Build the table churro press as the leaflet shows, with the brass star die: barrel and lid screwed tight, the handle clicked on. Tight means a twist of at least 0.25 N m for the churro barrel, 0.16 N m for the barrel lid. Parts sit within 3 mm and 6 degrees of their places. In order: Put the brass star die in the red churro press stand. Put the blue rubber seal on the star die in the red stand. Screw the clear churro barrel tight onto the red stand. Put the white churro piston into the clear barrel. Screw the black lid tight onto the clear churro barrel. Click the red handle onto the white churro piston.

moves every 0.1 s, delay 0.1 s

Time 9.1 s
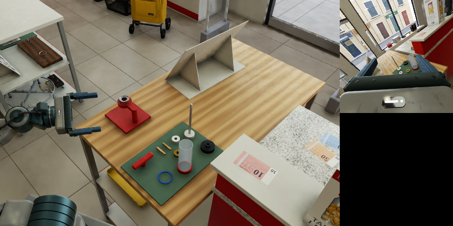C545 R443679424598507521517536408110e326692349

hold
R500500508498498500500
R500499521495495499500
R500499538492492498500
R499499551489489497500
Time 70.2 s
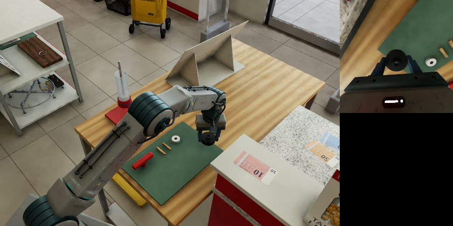C545 R538746452500600500400500491058e485649393

R486443507499465500500
R482444510499464501500
R478446512500464501500
R474448514500464500500
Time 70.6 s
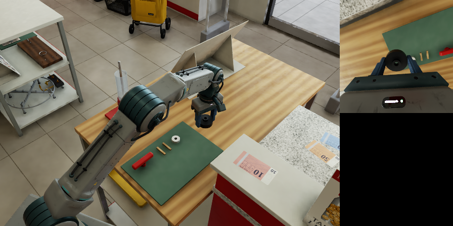C545 R532723455500600500417500445058e480640388

R470452516500464500500
R466454519500464500500
R464458520500465500500
R461461521500465500500
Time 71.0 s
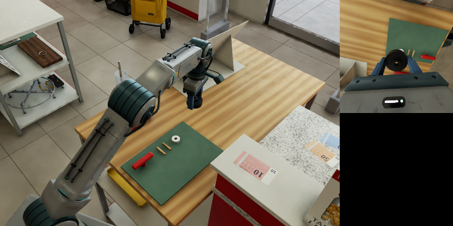C545 R521703461500600500454500411058e475634387

R458465523500464500500
R456468525500464500500
R454472526500464501500
R453476526500465500500
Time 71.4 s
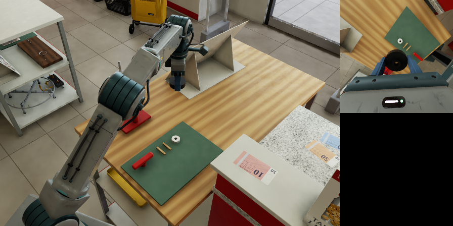C545 R504688471500600500503500400058e468631390

R451481527500465500500
R449483528500464500500
R449487528500464501500
R449491528501465500500
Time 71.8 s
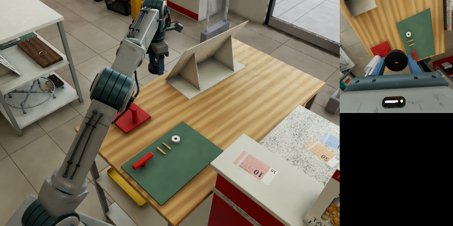C545 R484679482500600500551500414058e462633398

R448495529501465500500
R448499528500465500500
R452505527500468500500
R458510524500474500500
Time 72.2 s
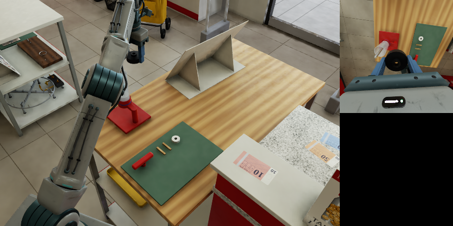C545 R464676493500600500586500449058e453638408

R469512517501483500500
R481514511501491500500
R493509504500496500500
hold
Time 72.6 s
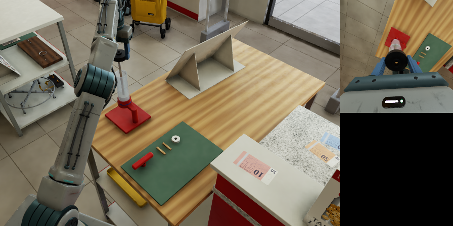C545 R450681501500600500597500474058e446643415

R500500500
hold
hold
R500507500
